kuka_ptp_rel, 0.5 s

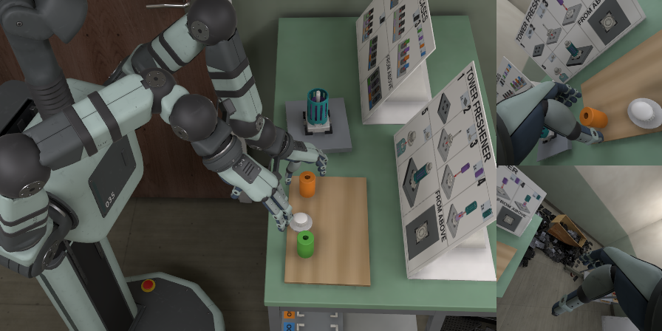R joints 162 7 58 90 69 -34 -6, 473 -59 1288, 0 0 -100, 99 -15 0, 81, tips 13 -10 103, 18 89 104, 3 90 105, -11 90 102. L joints 142 3 11 131 35 16 45, 444 264 961, 0 0 -100, -78 -63 0, 70, tips 13 2 104, 18 -80 105, 3 -81 105, -11 -81 102. Torso joints 764. Base. Camera 733 -627 2165, -28 57 -78, 93 36 -7

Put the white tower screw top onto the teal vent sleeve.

R: PTP_REL {A1 0.01, A2 -0.07, A3 0.02, A4 -0.03, A5 0.02, A6 -0.02, A7 0.02}
L: PTP_REL {A1 -7.90, A2 -8.11, A3 6.24, A4 -4.46, A5 0.61, A6 3.19, A7 2.18}
L: GRIP(70.6)
